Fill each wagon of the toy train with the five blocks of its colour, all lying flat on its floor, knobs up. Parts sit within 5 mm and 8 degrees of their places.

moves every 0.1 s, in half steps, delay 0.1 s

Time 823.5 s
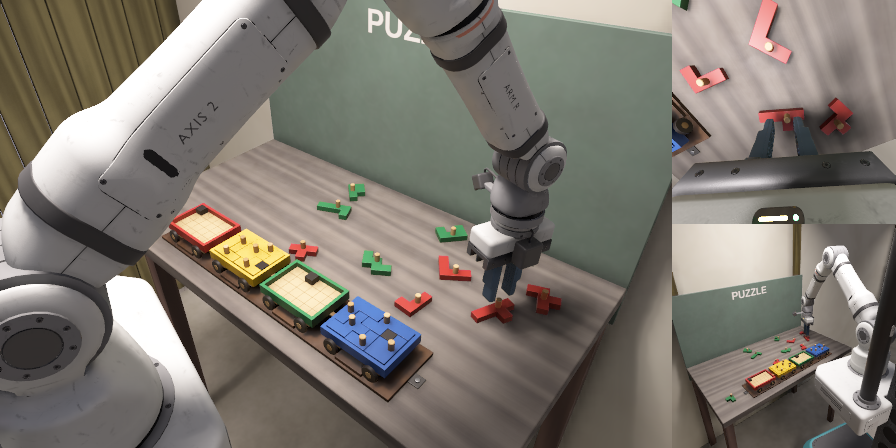C536 R560636395499600500591501541025e506508365

hold
R499500499
hold
R499506499
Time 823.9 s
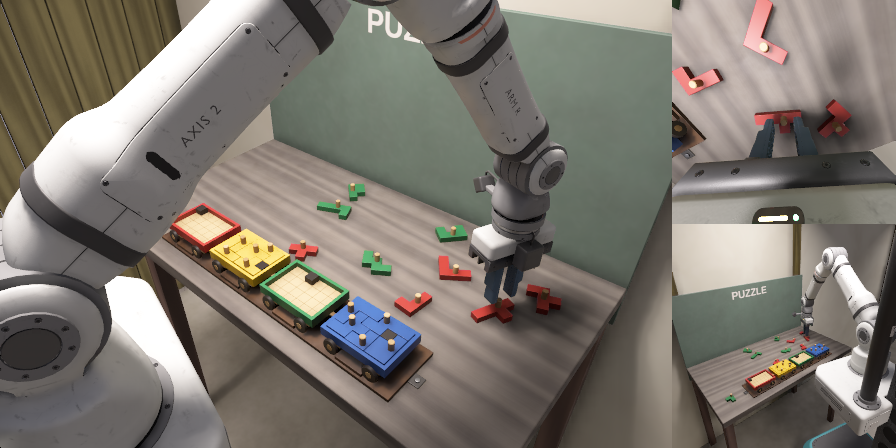C536 R561637396500600500591500541025e506509366

R499516499
R499522499
R500522500
R500514500500500500475
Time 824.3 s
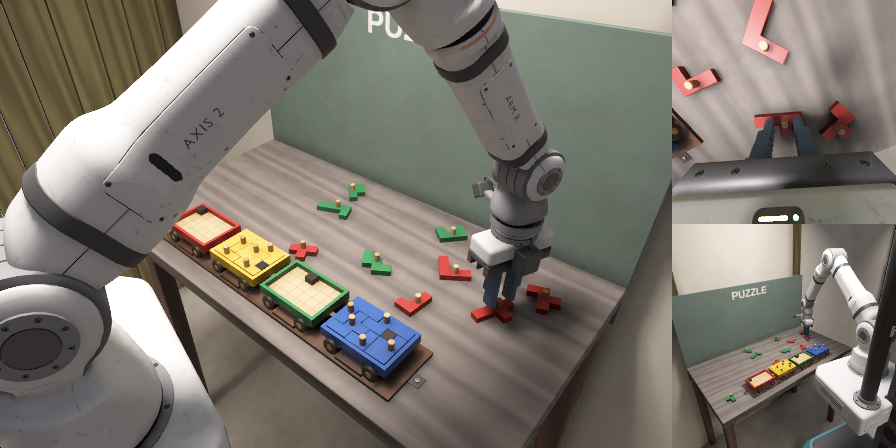C536 R561640395500600500591500541025e508511366

hold
hold
hold
hold
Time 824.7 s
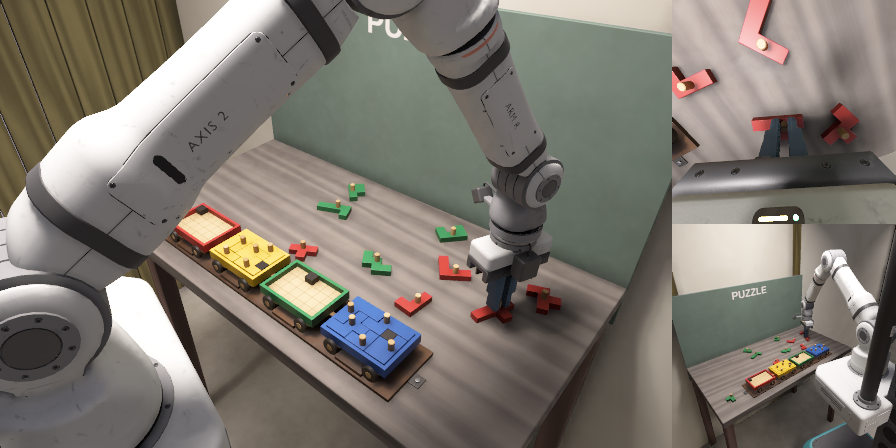C536 R561642395500600500591500541008e508512367

hold
R500490500
R499472501500502500500
R486446506499512499500
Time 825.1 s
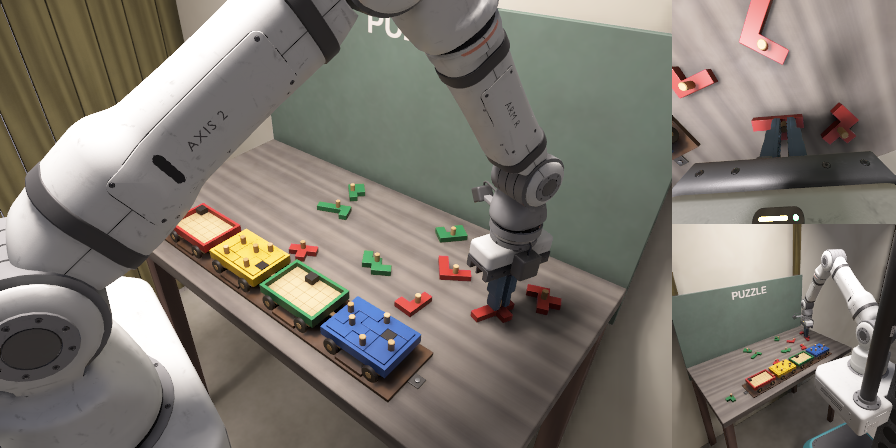C536 R561640395500600500592500540008e507511366

R459420514499526499500
R426418526500548500500
R395440538500568500500
R374472546499582501500
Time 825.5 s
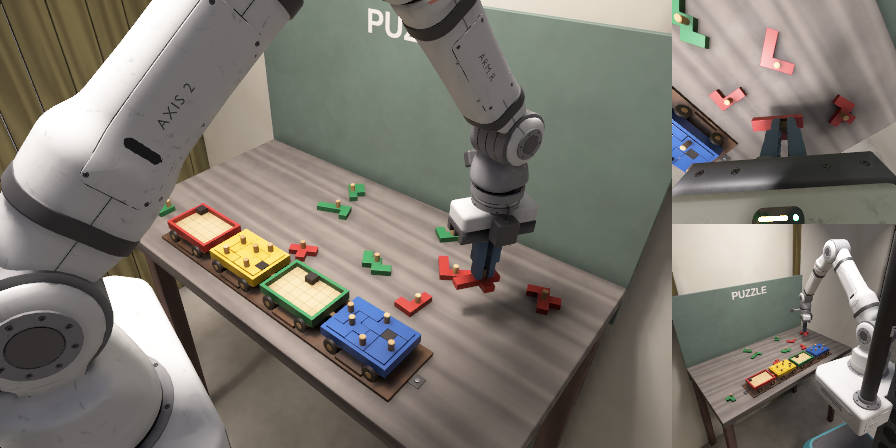C536 R551626399501600500598499518008e499501365

R365490549499586501500
R364498547501588501500
R365500546501588501500
R365500546500588500500
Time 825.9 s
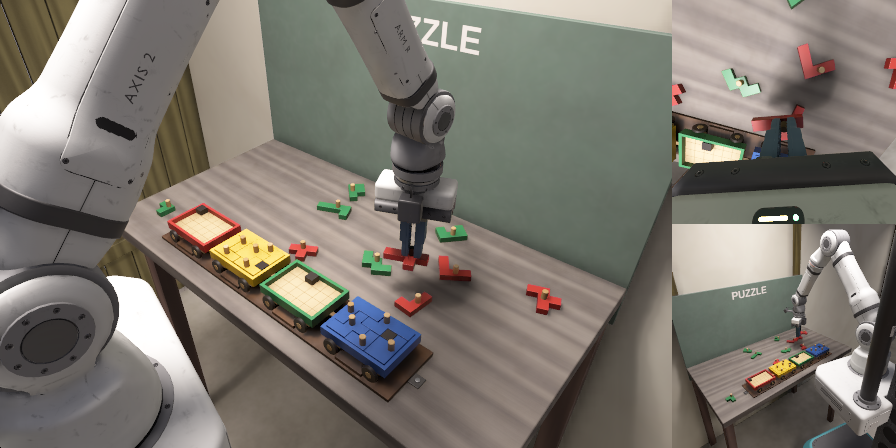C536 R524624408501600500592499460008e484492369

R365500549499588501500
R365500549500588500500
R365502549501588501500
R365500549501588501500
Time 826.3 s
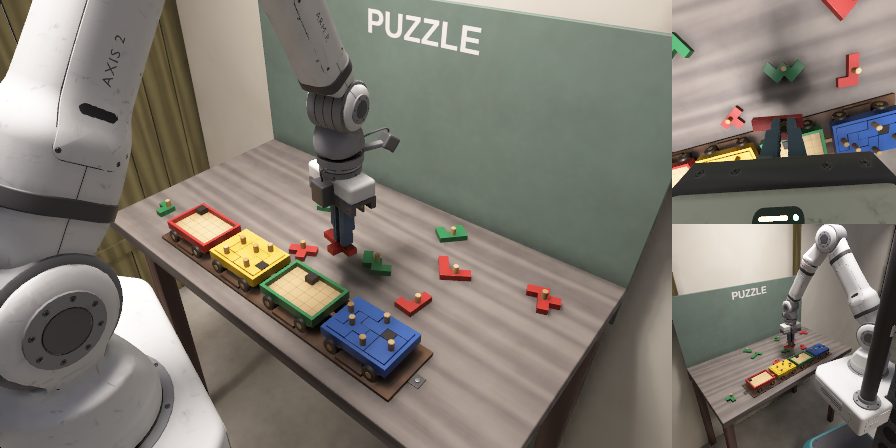C536 R494624419501600500546499411008e466487376

R365500549501590501500
R365500549500590500500
R365500549500588500500
R365502549501586501500
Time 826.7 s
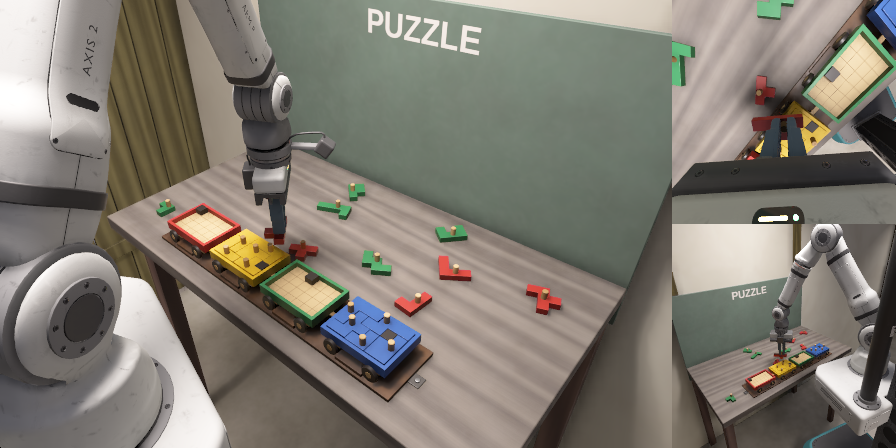C536 R470624427501600500494500400008e456486380

R368502549501586501500
R385500543501576501500
R412500535500560503500
R444504521500538503500
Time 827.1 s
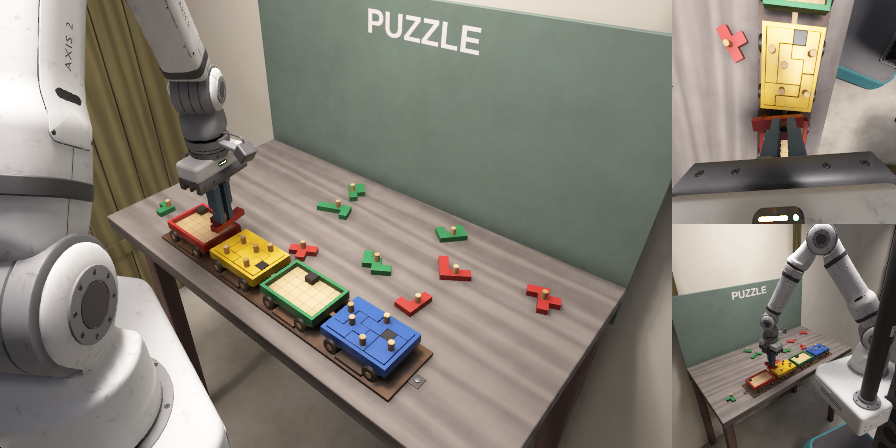C536 R446624435501600500443500418008e442487384

R475512512500518500500
R493514504
R501510501
hold
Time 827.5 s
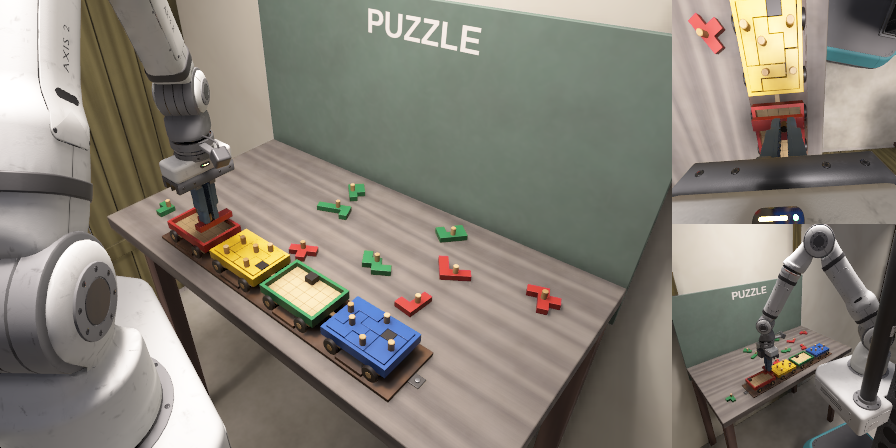C536 R441626438500600500433500426008e438489387

R500502500
hold
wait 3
R501504499
R501508499500502500500
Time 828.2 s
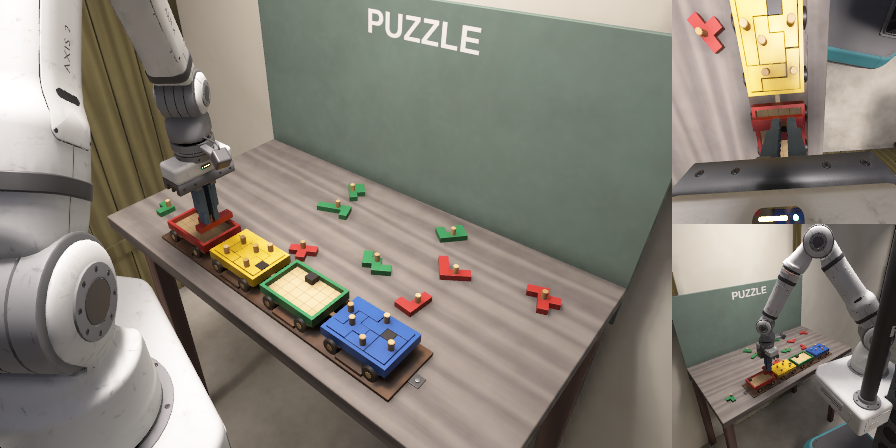C536 R441627438500600500433500426008e438489388

R501512499
R500512500
R500512500
R500512500
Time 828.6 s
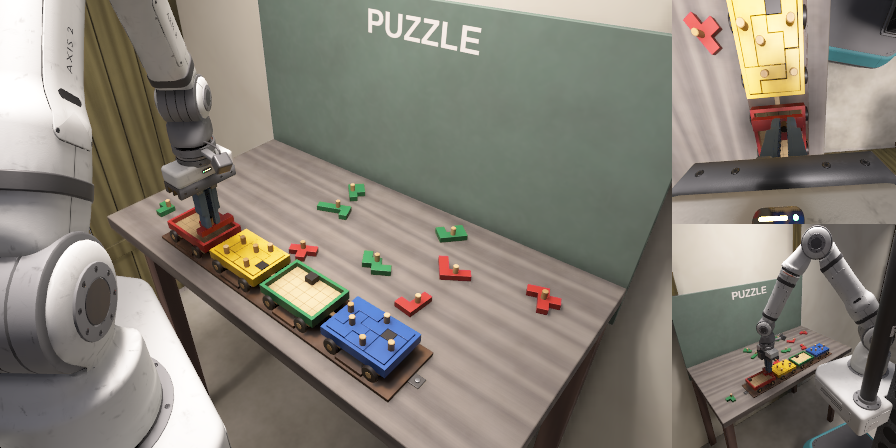C536 R441629437500600500433500426008e439490389

R500512500
R499512499
R501512499
R503510497
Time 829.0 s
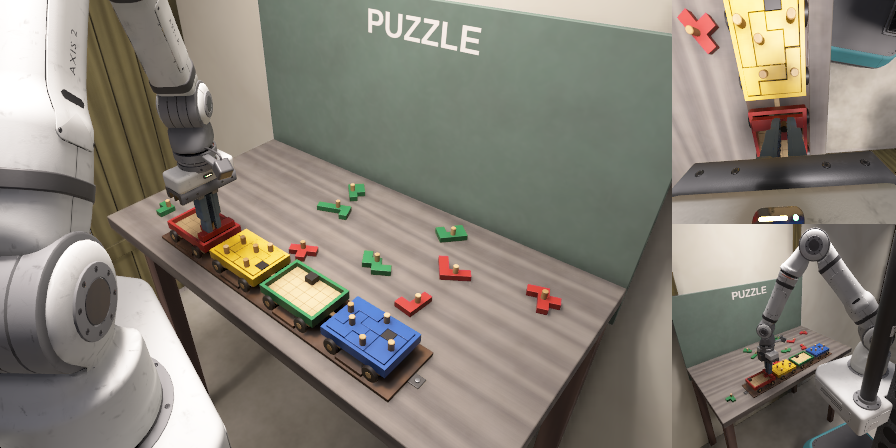C536 R441632437500600500433500426008e439492391

R503510497
R501508499
R500506500500500500510
R500502500500500500508
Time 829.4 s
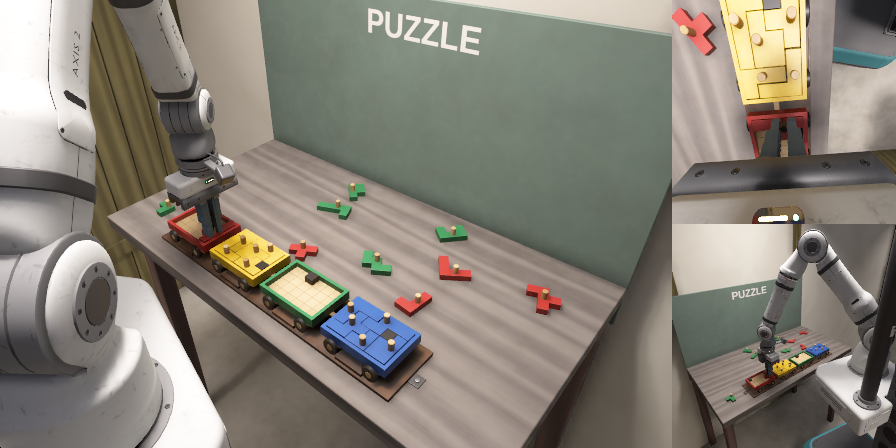C536 R441633437500600500433500426008e439493392

hold
hold
hold
hold
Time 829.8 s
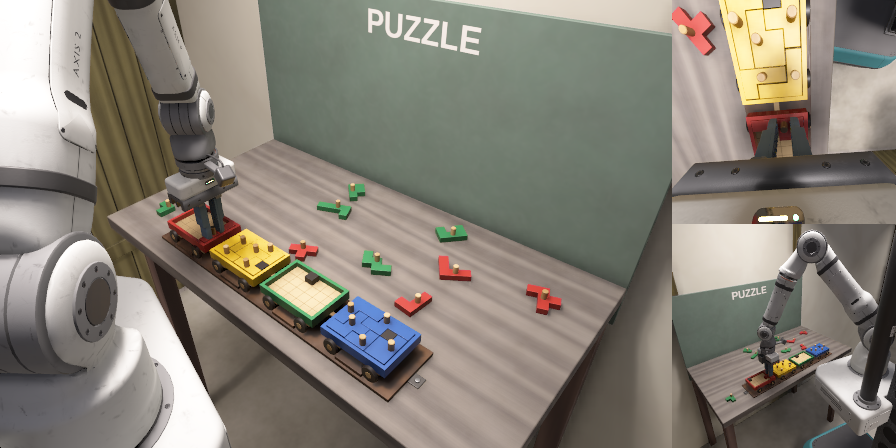C536 R441634437500600500433500426016e439493393

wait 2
R500482500
R501466499
R515458493
R535466484500502500509
R566480471
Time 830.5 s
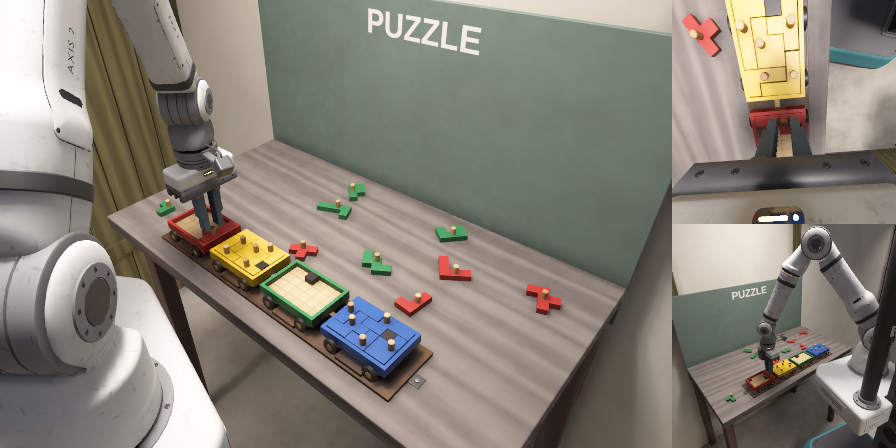C536 R442629437500600500433500426016e439490389

R594492459500504500500
R612498452500504500500
R619500447500504500500
R620500446500504500500
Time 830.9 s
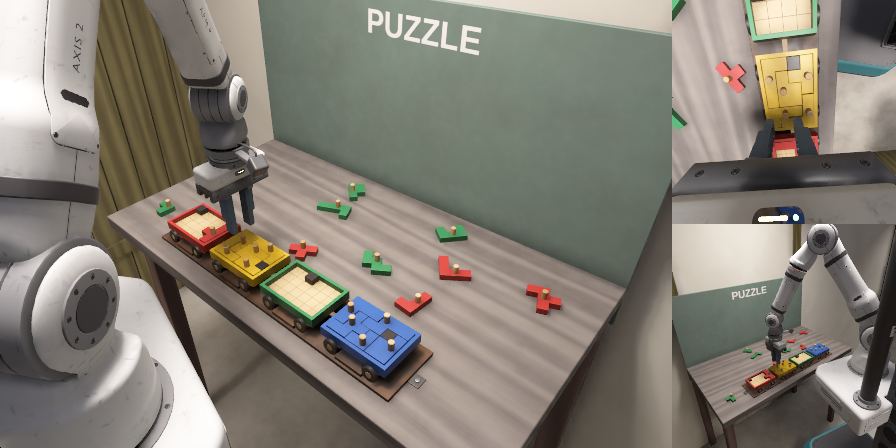C536 R459626430500600500431500428025e449487383

R622500447500504500500
R622500447499504499500
R622500447499504499500
R622498447499504499500
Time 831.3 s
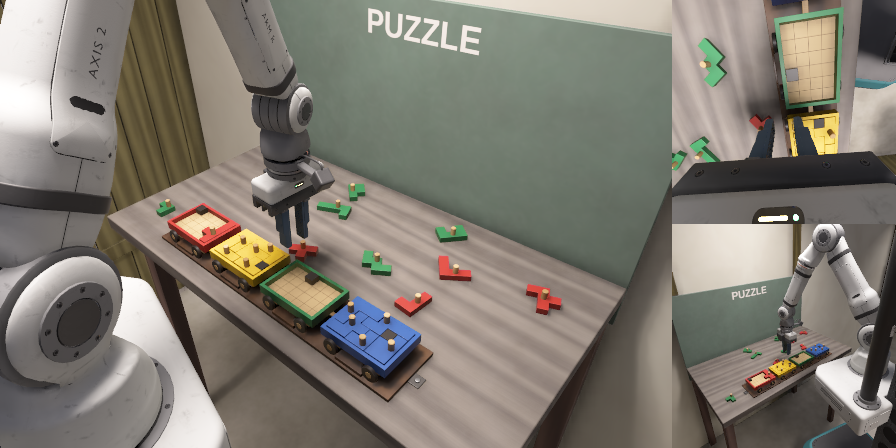C536 R486626418500600500429500430025e465487376

R622500447500504500500
R622506447500504500500
R620514449500504497500
R615534452500504497500
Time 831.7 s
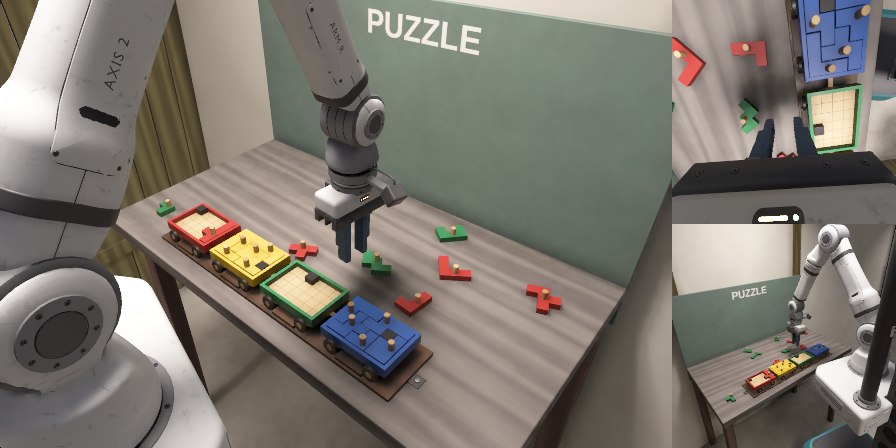C536 R507626408499600500427499432025e475488371

R602552456499504499500
R574554468
R543540480
R515520493
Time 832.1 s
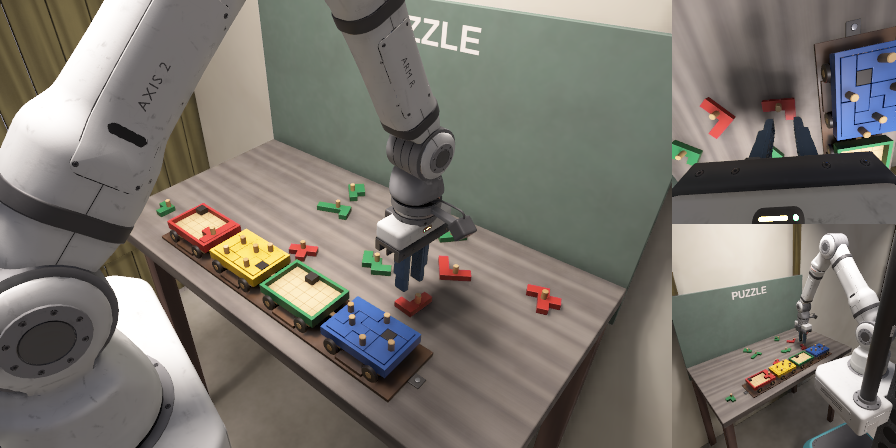C536 R528635400499600500425499434025e490496370

hold
R501500501
hold
hold
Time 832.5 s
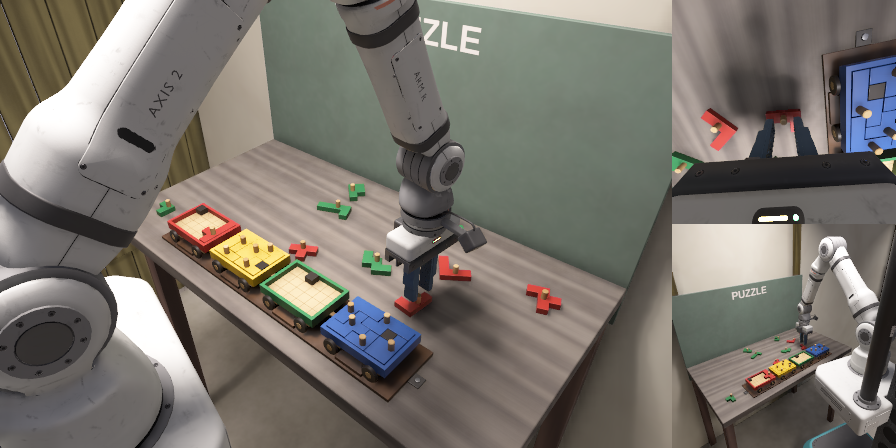C536 R530637399500600500425500434025e492498370

R500510500
R500520500
R500524500
R500520500500502500475
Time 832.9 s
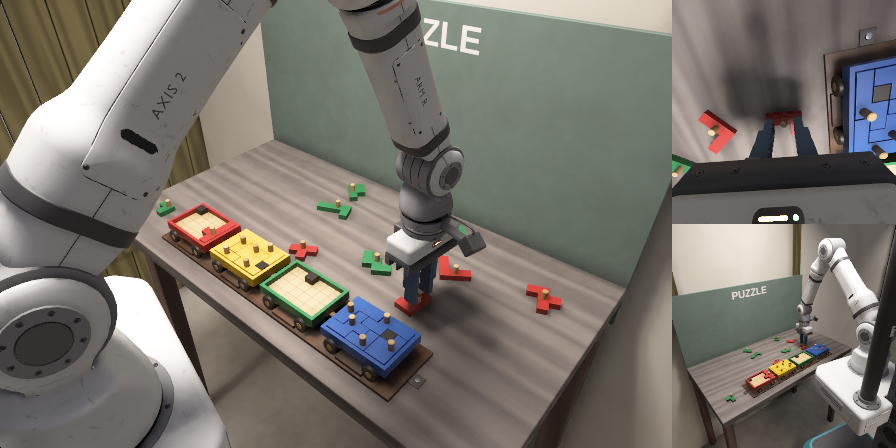C536 R530640399500600500425500434025e493500371

hold
hold
hold
hold
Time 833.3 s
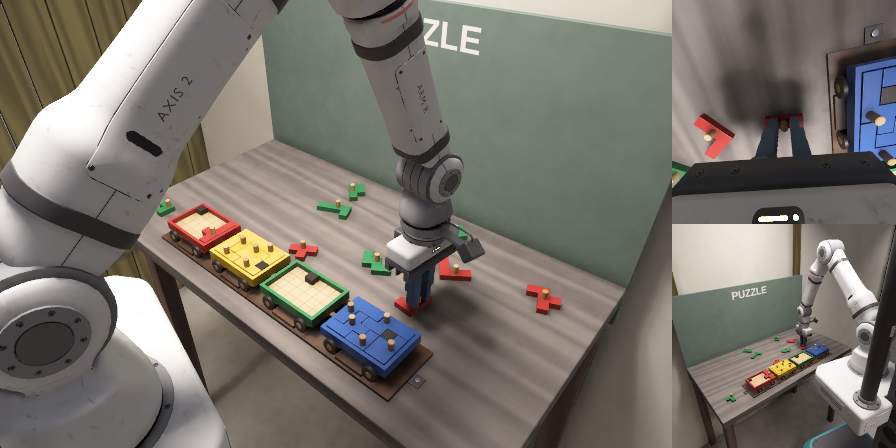C536 R530642399500600500425500434009e494501372

hold
R500498500
R500482500500498500500
R496462502500496500500
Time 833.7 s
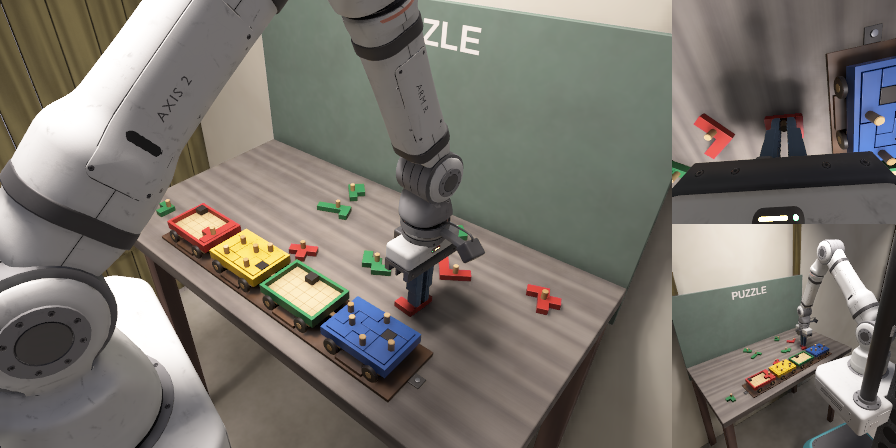C536 R530641399500600500425500434008e494501372

R476434513501488499500
R453418527500476500500
R425428544500458500500
R402454556500446500500
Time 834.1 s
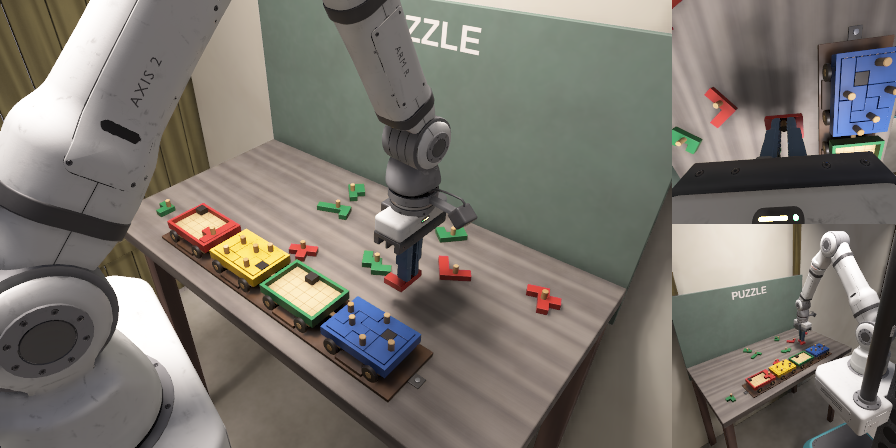C536 R524628402500600500433500426008e486493369

R390482564500440503500
R387494564500440503500
R387500564501440501500
R387500567501438501500
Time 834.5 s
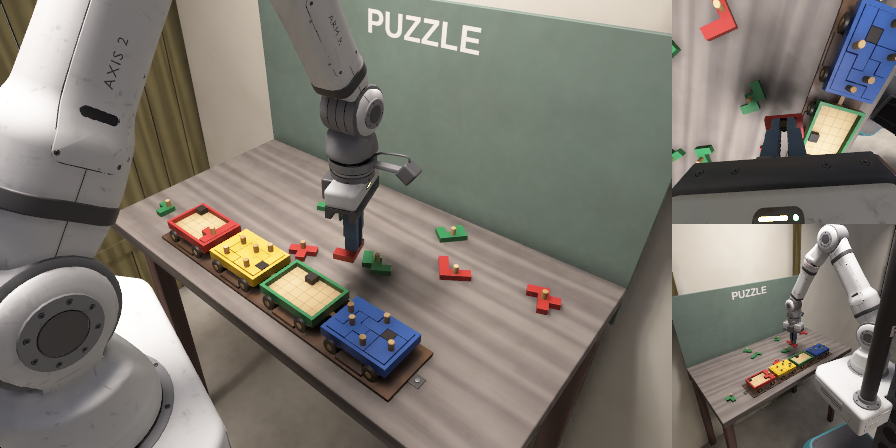C536 R502624415500600500468500405008e472488373

R387500567500438500500
R388502565500438500500
R387502564501440501500
R387500567500440503500
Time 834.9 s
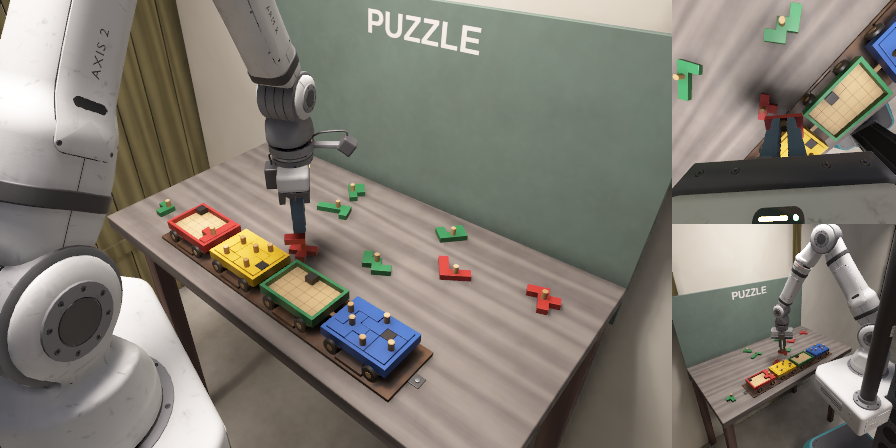C536 R476624429501600500516500401008e457488382

R387500567500438503500
R387500567501438501500
R390500564501440501500
R394500562501444501500
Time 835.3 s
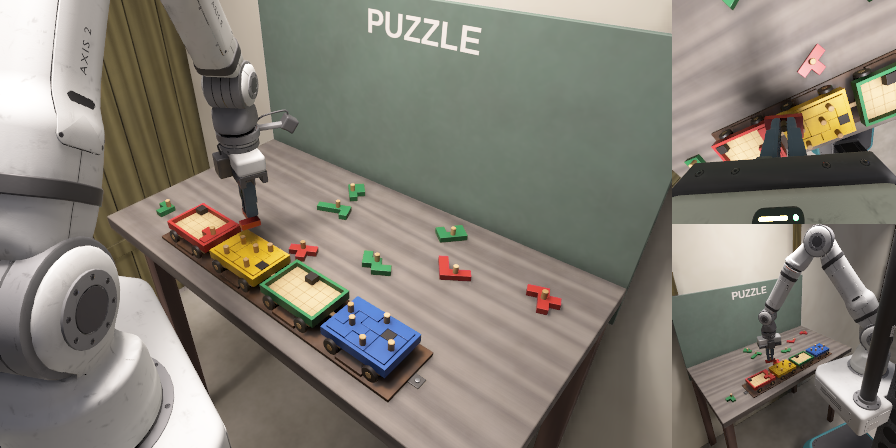C536 R456624441501600500551500414008e448489386

R415502552499454501500
R440502537500466500500
R469508518501482501500
R489512506
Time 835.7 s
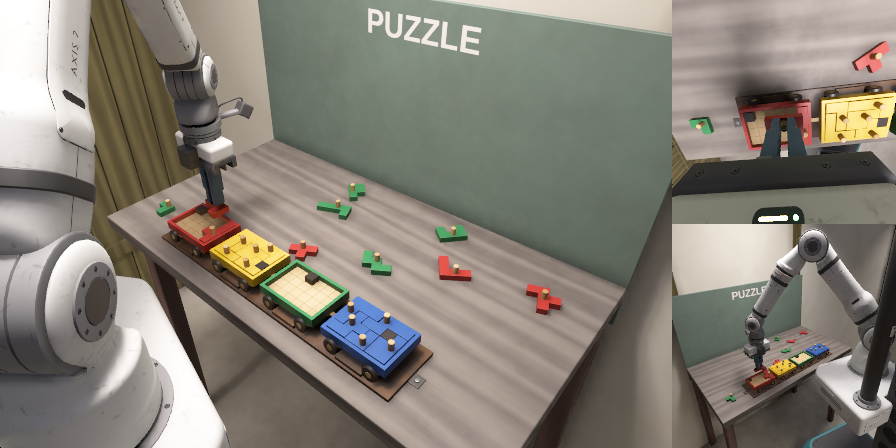C536 R441624450501600500574499432008e439492392

R500512500
hold
hold
R500500500
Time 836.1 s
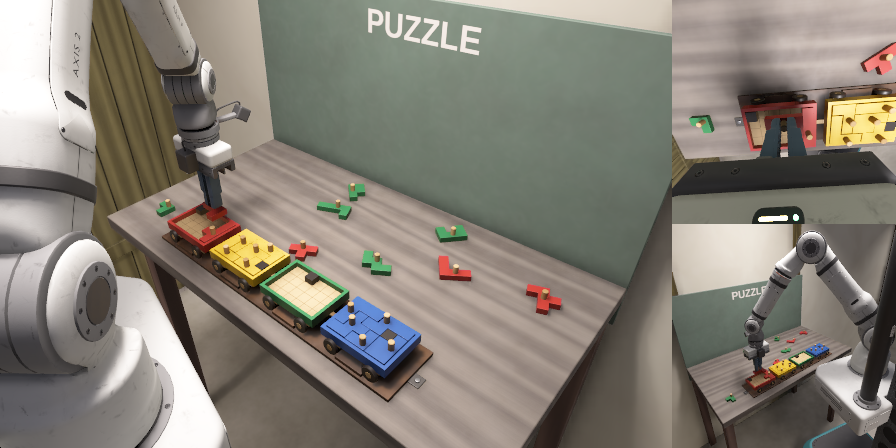C536 R440626450500600500574500433008e438494393

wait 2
R500502500
R500506500
R500510500
R500510500
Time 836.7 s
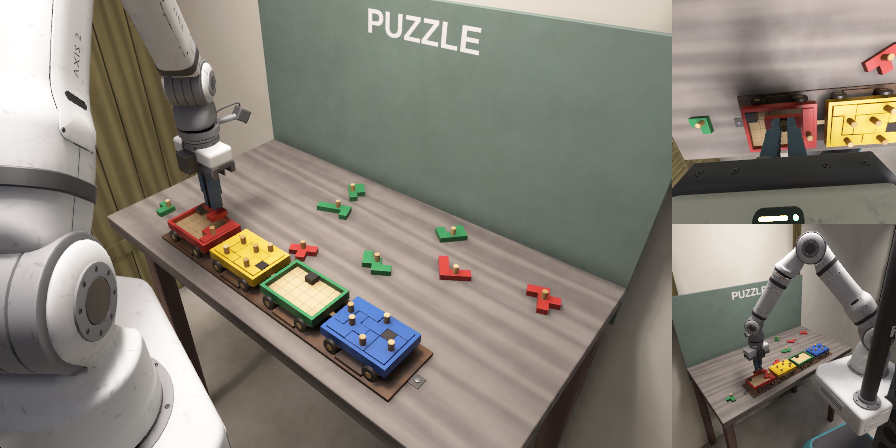C536 R440628450500600500574500433008e438494394

R500510500
R501512499
R501512499
R500512500
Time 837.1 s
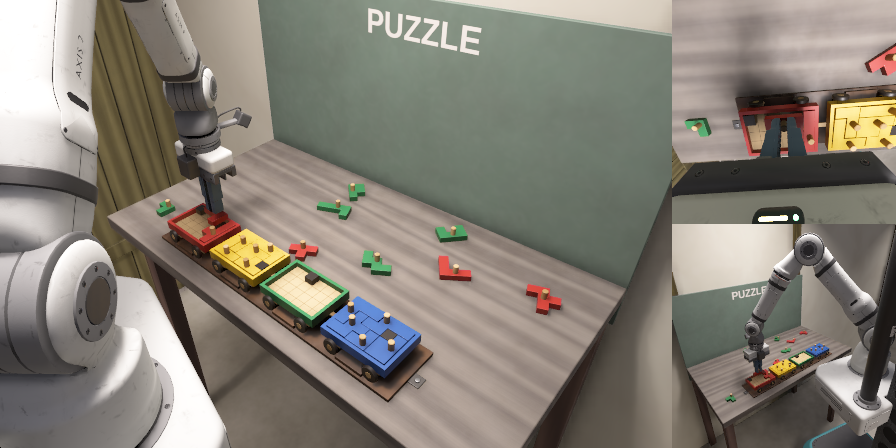C536 R440630450500600500574500433008e438496395

R500512500
R500512500
R501512499
R503510497
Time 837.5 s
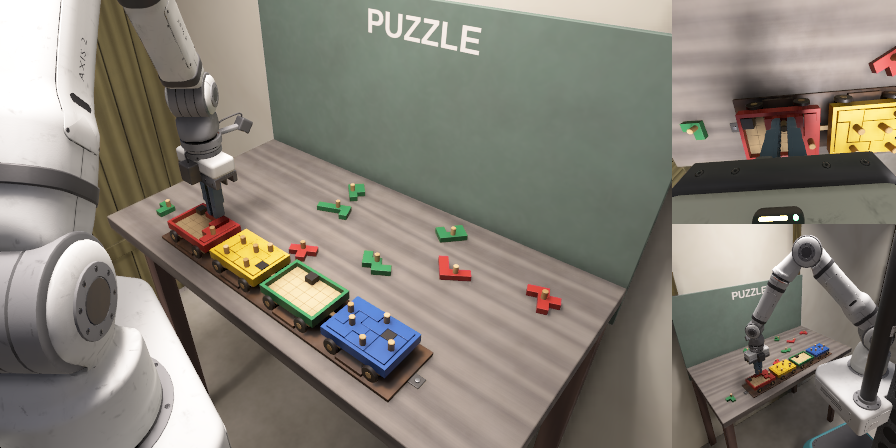C536 R440632450500600500574500433008e439497396

R501508499
R501504499500500500510
R500502500500500500508
hold
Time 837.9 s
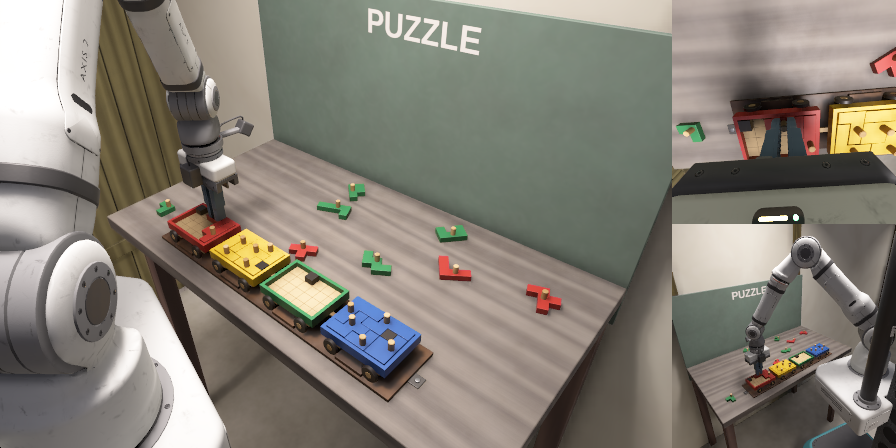C536 R441633450500600500574500433010e439497397

hold
R500500500
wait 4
R500482500
R503464500500502500500
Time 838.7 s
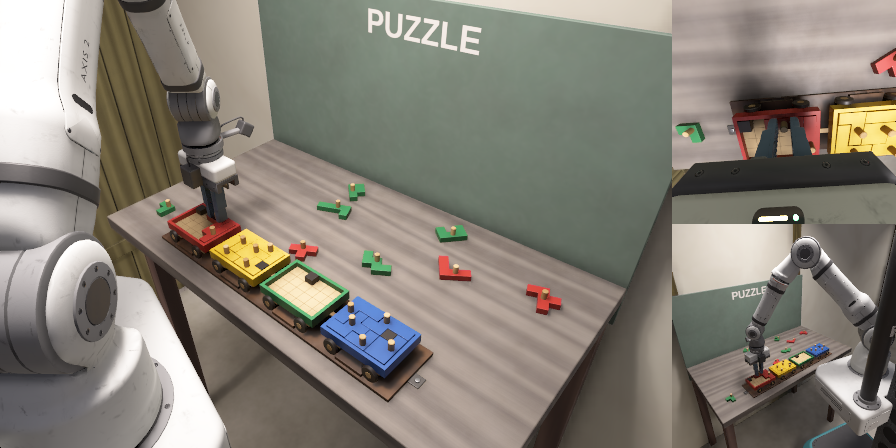C536 R441633450500600500574500433016e439497397

R517458494500506500500
R539466485500510500509
R574480471500518500500
R607490460500526500500
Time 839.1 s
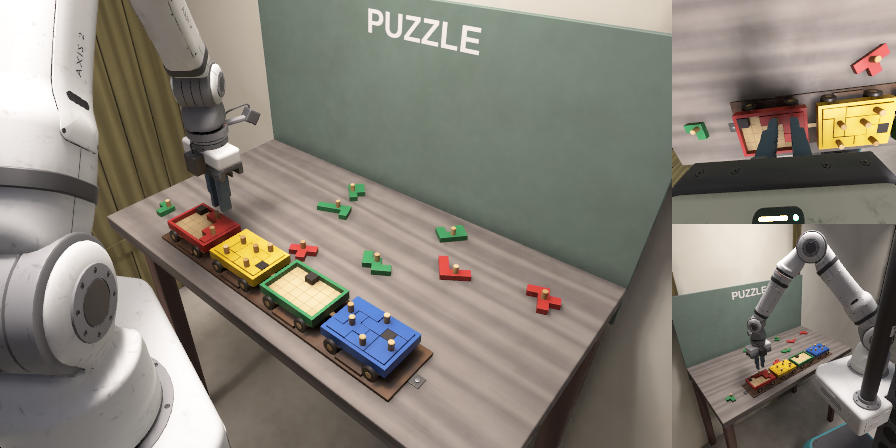C536 R448626447500600501569501428024e443492391

R625498453499530499500
R632500451499532499500
R633500450500534500500
R636500450500534500500
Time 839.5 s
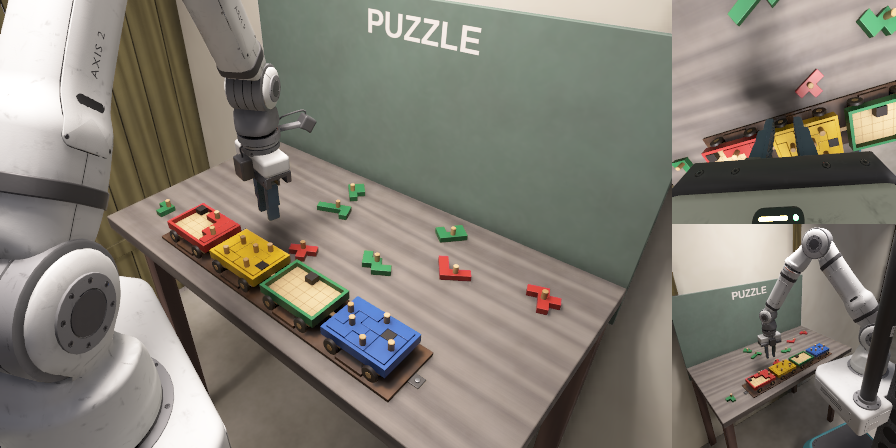C536 R474626438500600500552500414025e457491386

R635500451499534499500
R635500451499532499500
R635500451499532499500
R635500451500534500500
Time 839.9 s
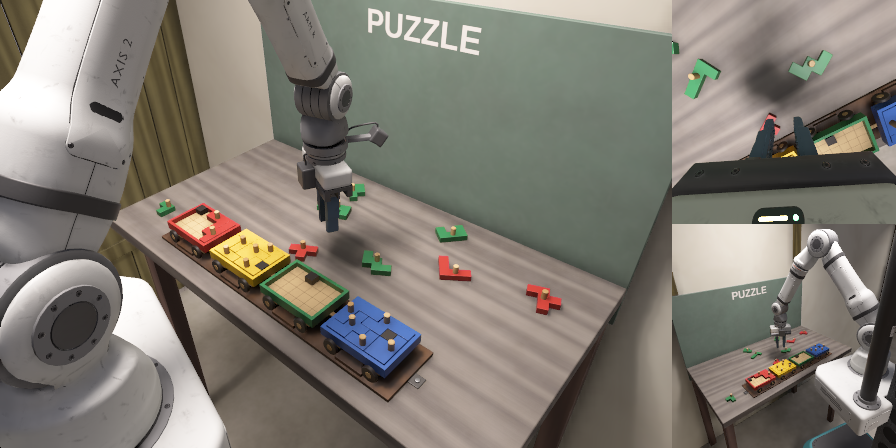C536 R498626429499600500533500406025e467492382

R635500451500534497500
R635500451500534497500
R635500451499532499500
R635500451500532500500
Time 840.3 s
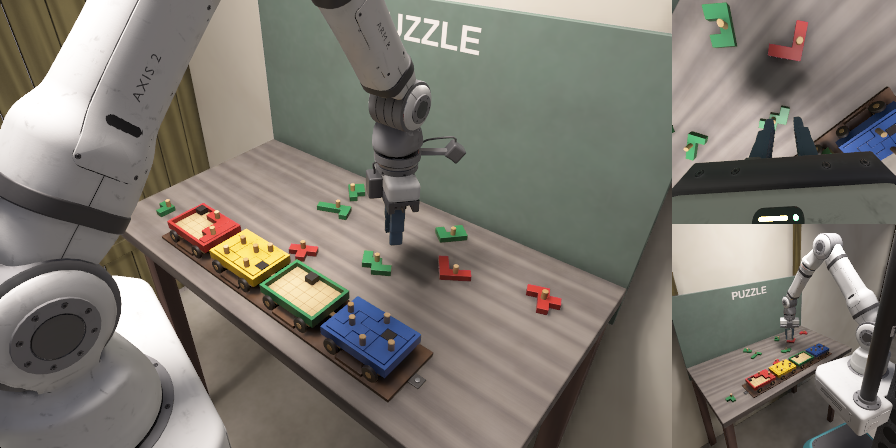C536 R525626419500600500511500401025e481495377

R635500451499532499500
R635500451500534497500
R635504451499534499500
R633514453500534500500
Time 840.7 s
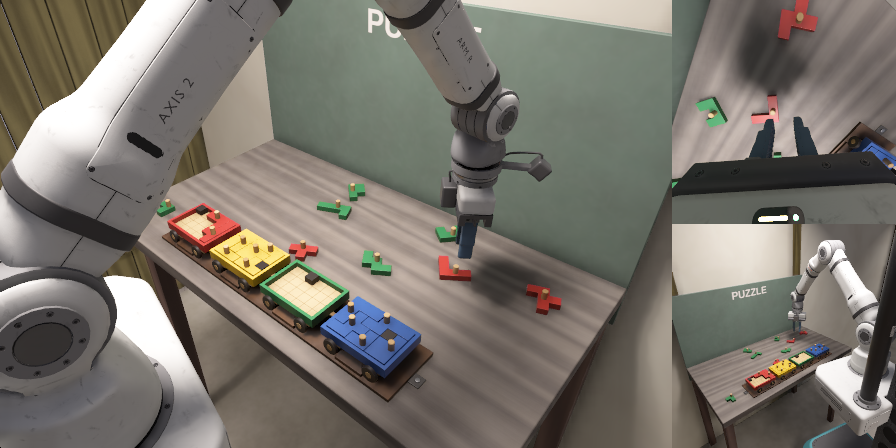C536 R555626408500600500485500401025e499504370

R626534454500530500500
R612552460500528497500
R580552471500520497500
R546540483500512497500
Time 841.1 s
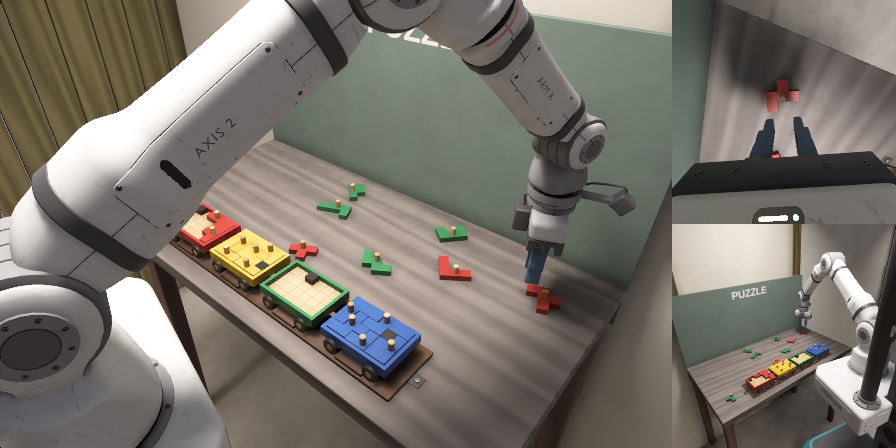C536 R576633401499600500467500406025e510515367

R518520492
hold
hold
R499498501500500500500
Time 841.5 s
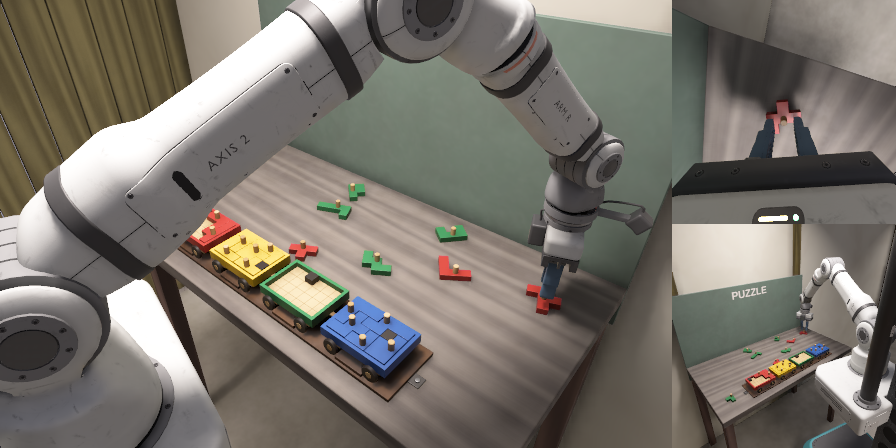C536 R580637399500600500464500407025e514521366

hold
hold
R500510500
R500522500
R500526500
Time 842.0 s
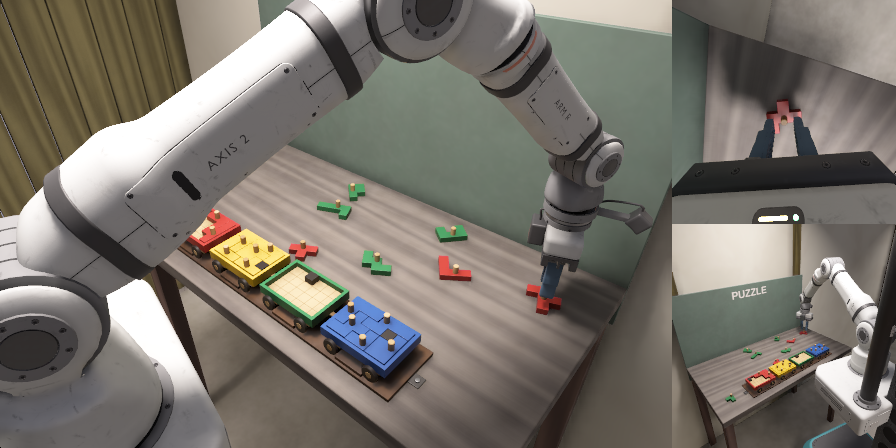C536 R580637399500600500464500407025e515521367

R500520500500500500475
R500510500
hold
R500500500
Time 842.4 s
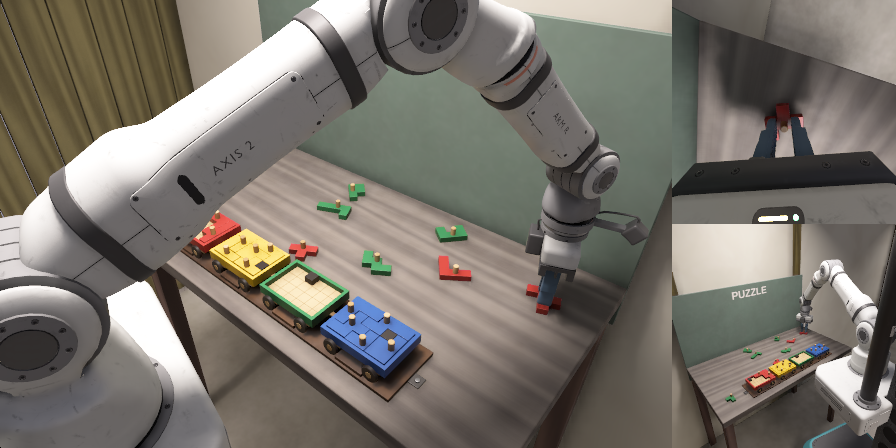C536 R580642399500600500464500407014e516524367

hold
hold
R499496499
R497482500
R494462503500496500500
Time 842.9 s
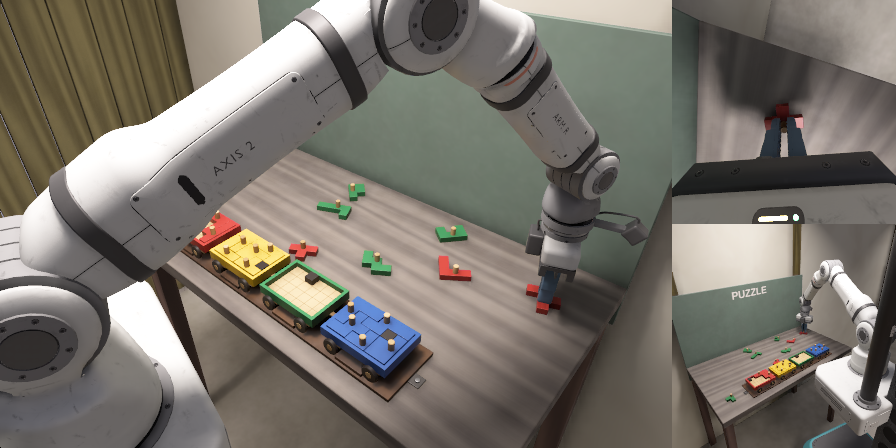C536 R580641399500600500464500407008e515523367

R473432511500484500500
R445416517500470500500
R409426526500452500500
R383454536500438500500
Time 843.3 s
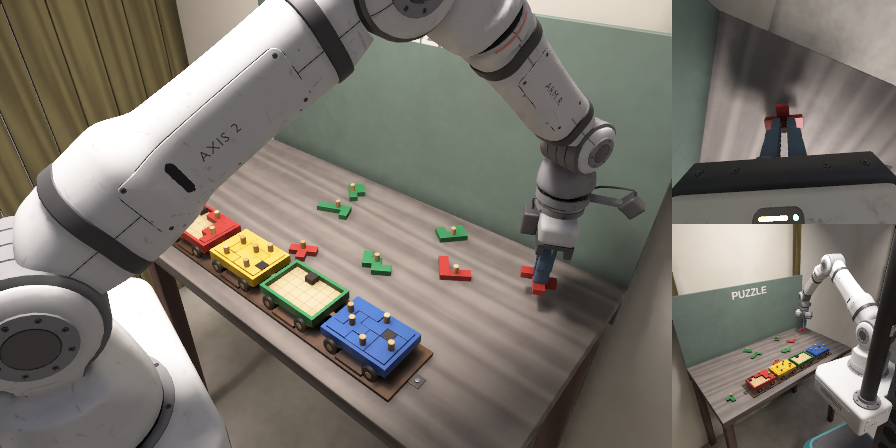C536 R575630401500600500474500404008e510514366

R371480540499430501500
R367492542499428501500
R365500540500426503500
R365500540501426501500
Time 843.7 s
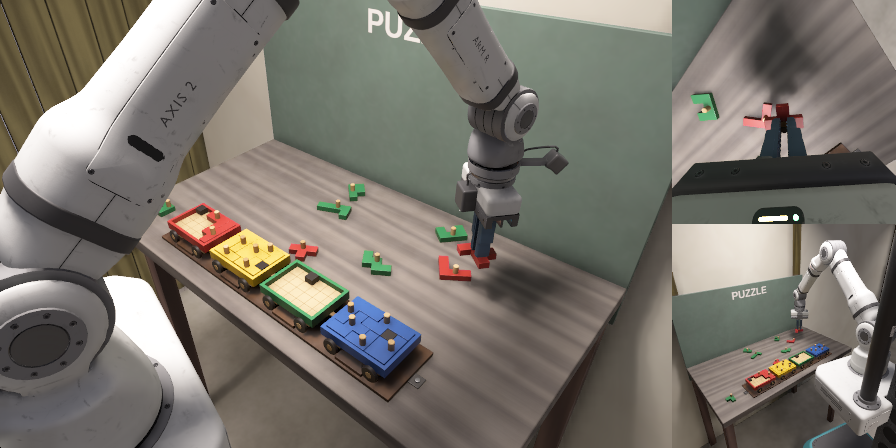C536 R547624409501600499525499403008e492499371

R367500539501428501500
R368500540501428501500
R367500542499428501500
R367500542499428501500
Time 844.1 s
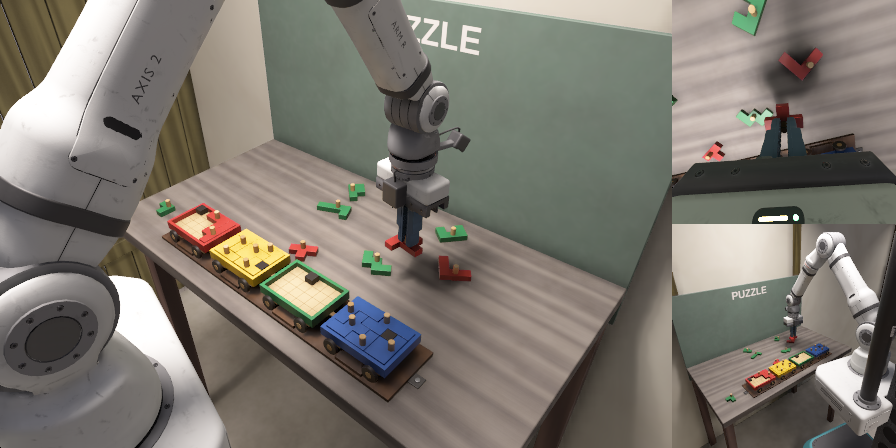C536 R520624417500600500570500428008e478492375

R367500542501428501500
R368500540501426501500
R368498540501428501500
R367498542499428501500
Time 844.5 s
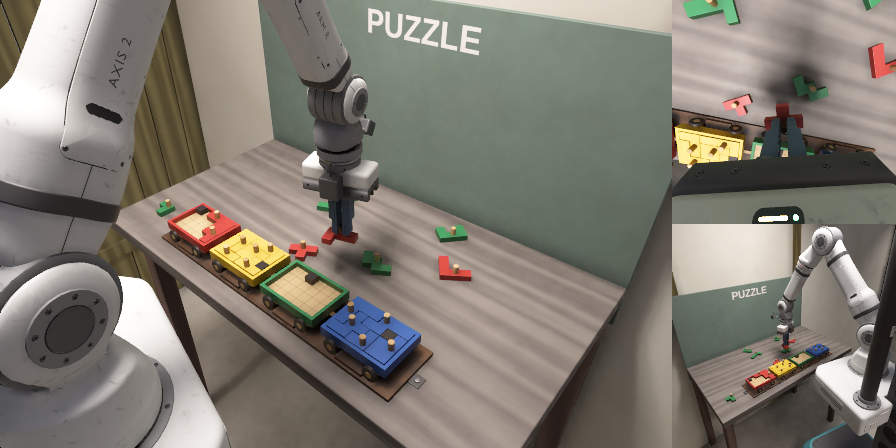C536 R497624424501600500594500465008e468490379

R368500540500428503500
R368500540500426503500
R368500543501428501500
R368500543501428501500
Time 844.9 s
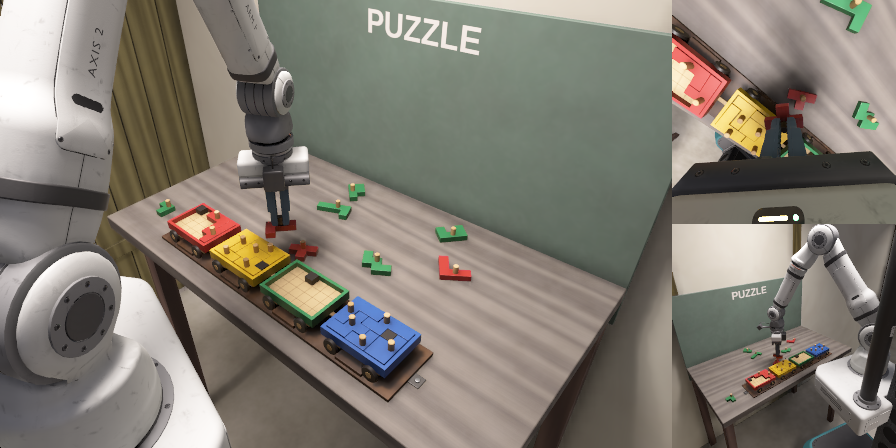C536 R467624433500600500598500522008e450488384

R369500542501430501500
R377498540501432501500
R399498534500446500500
R430502524499460501500
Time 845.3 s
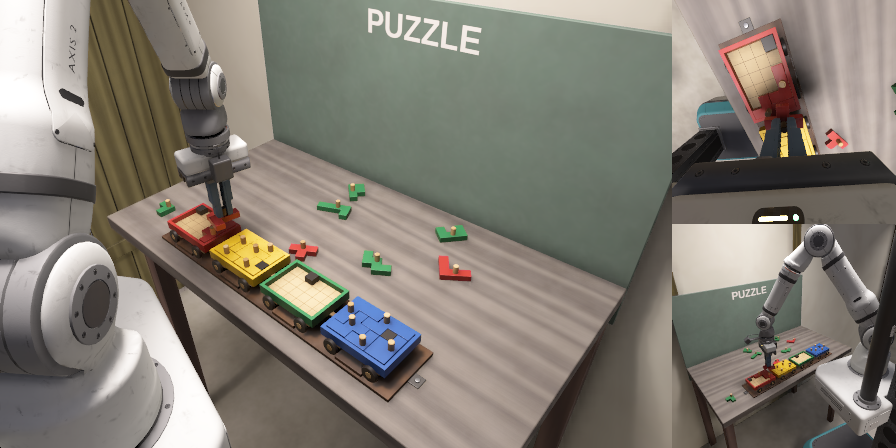C536 R441624441501600500577499564008e437489388

R464508515500480503500
R486512506500492503500
R499510501
R501506501
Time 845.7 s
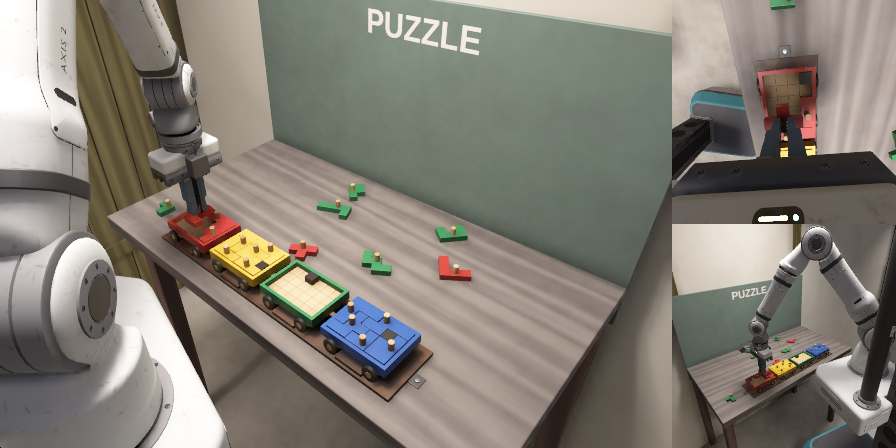C536 R434626443500600500567500574008e435491390

R501504501
hold
hold
hold
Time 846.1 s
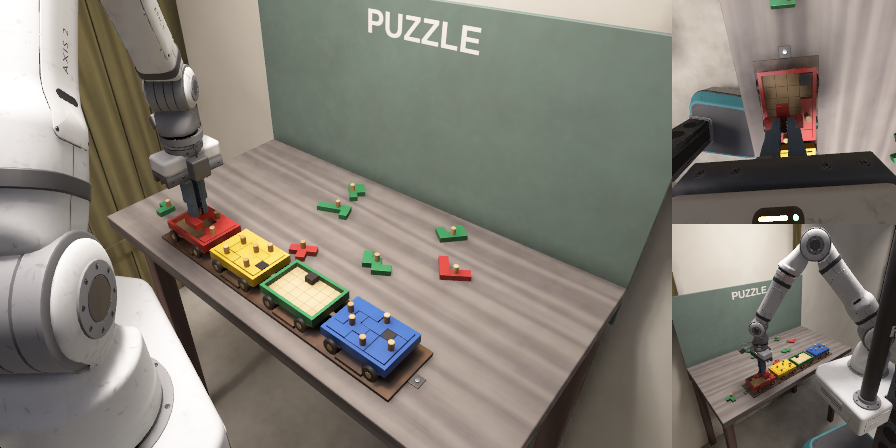C536 R434627444499600500567500574008e435491390

R500502500
R500506500
R500510500
R500512500
R500512500
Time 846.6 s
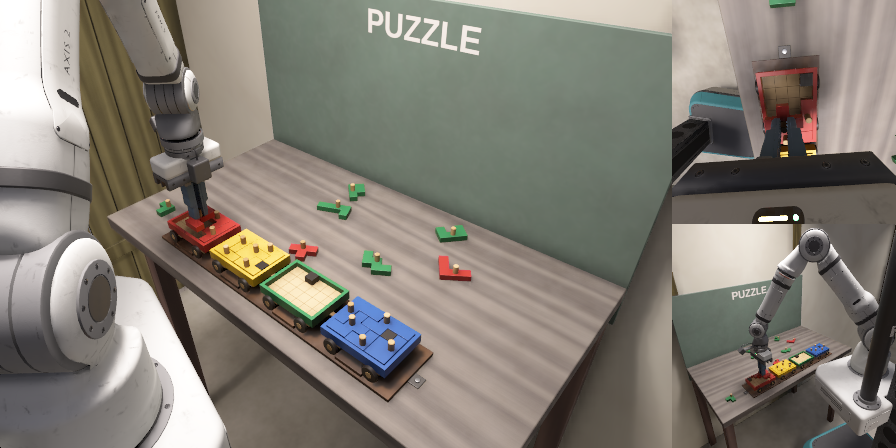C536 R434628444500600500567501574008e435492392

R500512500
R500512500
R500512500
R500512500
